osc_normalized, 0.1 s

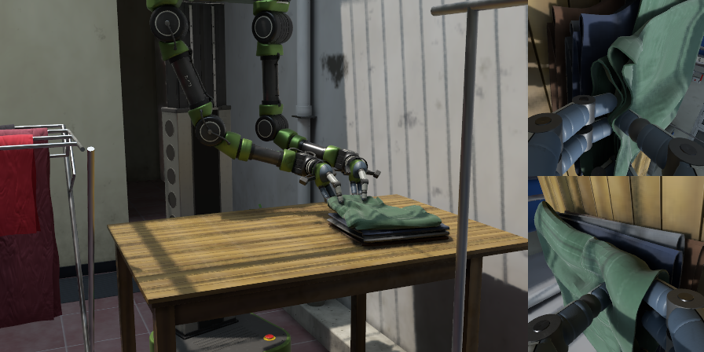R 557 104 885, 77 -9 -63, -60 24 -76, 0, tips 0 -8 147, 12 7 148, -12 7 148. L 576 197 885, 64 -43 -64, 60 -24 76, 0, tips 0 6 146, 12 -8 147, -12 -9 147. Base. Camera 1918 -1272 1328, -77 61 -18, 62 78 -1

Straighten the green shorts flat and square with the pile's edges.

[-0.003, -0.002, -0.003, 0.000, 0.000, 0.000, 1.00, 0.000, 0.000, 0.000, 0.000, 0.000, 0.000, 0.000, 0.000, 0.000, -0.003, -0.002, -0.007, 0.000, 0.000, 0.000, 1.00, 0.000, 0.000, 0.000, 0.000, 0.000, 0.000, 0.000, 0.000, 0.000, 0.000, 0.000, 0.000]
